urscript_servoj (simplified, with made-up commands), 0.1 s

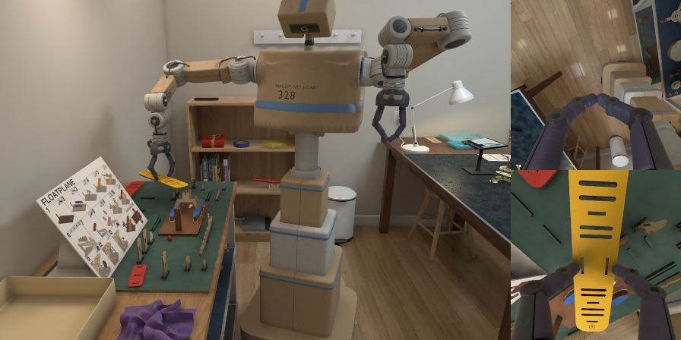R joints 61 89 -89 98 -60 -5 -57, 238 -560 141, 3 0 -100, -91 41 -3, 44, tips 0 -31 146, 0 30 146. L joints 131 45 -115 114 -84 27 -116, 347 320 393, 0 0 -100, 0 -100 0, 0, tips 0 9 145, 0 -5 146. Torso joints 607. Base. Camera 1557 320 667, -90 -32 -31, -33 94 -1
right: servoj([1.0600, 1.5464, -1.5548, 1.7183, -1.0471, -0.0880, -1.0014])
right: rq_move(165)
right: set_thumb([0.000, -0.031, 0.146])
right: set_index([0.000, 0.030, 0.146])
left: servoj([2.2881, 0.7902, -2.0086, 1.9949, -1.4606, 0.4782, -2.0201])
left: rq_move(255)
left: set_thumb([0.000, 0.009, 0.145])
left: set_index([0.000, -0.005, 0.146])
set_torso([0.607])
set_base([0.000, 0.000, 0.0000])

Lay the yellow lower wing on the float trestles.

right: servoj([1.0831, 1.4940, -1.5237, 1.7887, -1.1214, -0.1339, -1.0702])
right: rq_move(196)
right: set_thumb([0.000, -0.007, 0.138])
right: set_index([0.000, -0.005, 0.132])
left: set_thumb([0.000, 0.006, 0.144])
left: set_index([0.000, -0.001, 0.144])
set_base([0.000, 0.000, -0.0001])
